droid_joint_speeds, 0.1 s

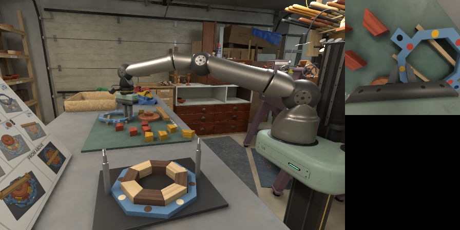R joints 40 69 22 35 -20 78 -73, 647 -398 34, 0 0 -100, 72 -70 0, 19. Torso joints 521. Base. Camera 646 517 293, -24 -93 -27, -97 24 1

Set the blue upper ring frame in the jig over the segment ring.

[0.00, -0.04, 0.01, -0.05, 0.00, 0.09, -0.05, 0.92, 0.001, 0.000, 0.000, 0.00]
